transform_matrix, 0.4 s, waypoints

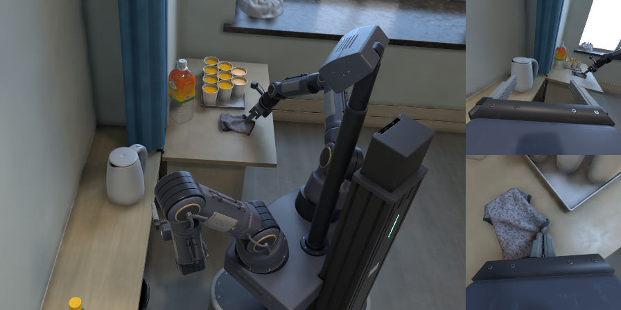R 640 -435 19, 48 13 -87, 25 -97 0, 3. L 320 267 240, 88 -48 -7, -48 -88 4, 110. Camera -473 954 1403, 48 -56 -67, -71 -70 9
right matrix: 0.841 0.246 0.481 0.640 0.212 -0.969 0.125 -0.435 0.497 -0.003 -0.867 0.019; gripper: 0.003
left matrix: 0.082 -0.477 0.875 0.320 0.000 -0.878 -0.479 0.267 0.997 0.039 -0.072 0.240; gripper: 0.110

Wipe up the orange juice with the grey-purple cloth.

right matrix: 0.840 0.243 0.484 0.675 0.211 -0.970 0.120 -0.399 0.499 0.002 -0.867 0.018; gripper: 0.000
left matrix: 0.081 -0.477 0.875 0.321 0.001 -0.878 -0.478 0.267 0.997 0.039 -0.070 0.240
